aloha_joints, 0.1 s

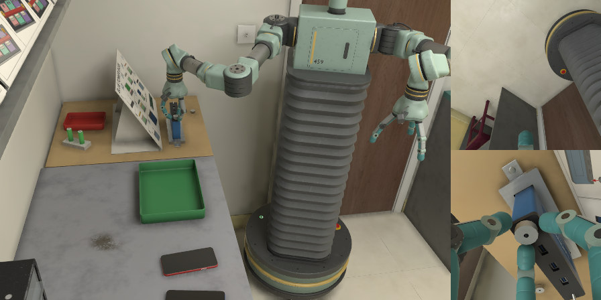R joints 80 11 93 113 62 114 150, 261 -564 115, 0 0 -100, -66 -75 0, 29, tips 0 -23 147, 19 11 147, -19 11 146. L joints 97 36 -86 92 -126 122 -76, 533 198 258, 0 0 -100, 0 -100 0, 142, tips 0 82 147, 71 -41 147, -71 -41 147. Torso joints 485. Base. Camera 1709 -179 929, -83 -11 -54, -15 99 3
[1.699, 0.635, -1.493, 1.598, -2.200, 2.131, -1.331, 1.00, 0.000, 0.082, 0.147, 0.071, -0.041, 0.147, -0.071, -0.041, 0.147, 1.388, 0.193, 1.625, 1.969, 1.089, 1.988, 2.614, 0.20, 0.000, -0.023, 0.147, 0.019, 0.011, 0.147, -0.019, 0.011, 0.146, 0.485, 0.000, 0.000, 0.000]

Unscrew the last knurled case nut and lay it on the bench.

[1.699, 0.635, -1.493, 1.597, -2.200, 2.131, -1.332, 1.00, 0.000, 0.082, 0.147, 0.071, -0.041, 0.147, -0.071, -0.041, 0.147, 1.386, 0.194, 1.623, 1.972, 1.090, 1.994, 2.631, 0.20, 0.000, -0.023, 0.147, 0.020, 0.011, 0.147, -0.020, 0.011, 0.146, 0.484, 0.000, 0.000, 0.000]
